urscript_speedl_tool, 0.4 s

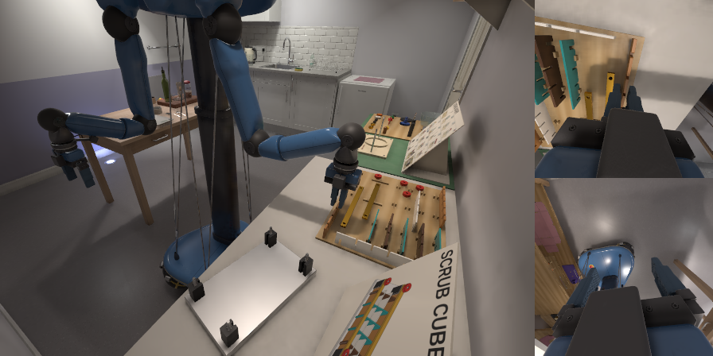R -675 484 757, 0 100 0, -90 0 43, 94. L 230 477 627, 0 100 0, -85 0 53, 14. Base. Camera 1400, 1 53 85, 100 -1 0

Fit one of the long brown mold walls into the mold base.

speedl(in_tool([0.000, 0.000, 0.000, 0.00, 0.00, 0.00]), a=5) # right
rq_move(0) # right
speedl(in_tool([-0.076, 0.016, 0.056, -0.01, 0.01, -0.06]), a=5) # left
rq_move(216) # left
set_base([0.000, 0.000, 0.000])
